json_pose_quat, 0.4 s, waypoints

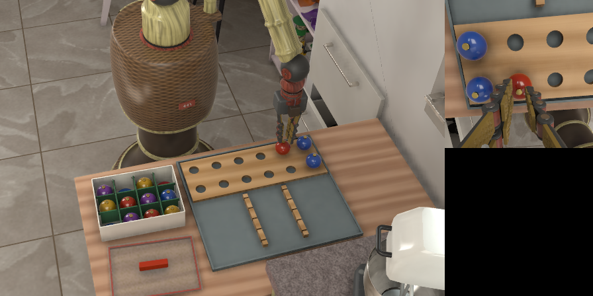R 534 192 95, 0 0 -100, -19 -98 0, 19. Base. Camera 1717 -641 1557, -61 31 -73, 43 90 3
{"arm": {"position": [0.534, 0.192, 0.095], "rotation": [0.002, 0.995, -0.098, -0.001], "gripper": 0.019}, "base": [0.000, 0.000, 0.000]}

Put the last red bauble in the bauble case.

{"arm": {"position": [0.536, 0.191, 0.079], "rotation": [-0.002, 0.995, -0.099, -0.001]}}
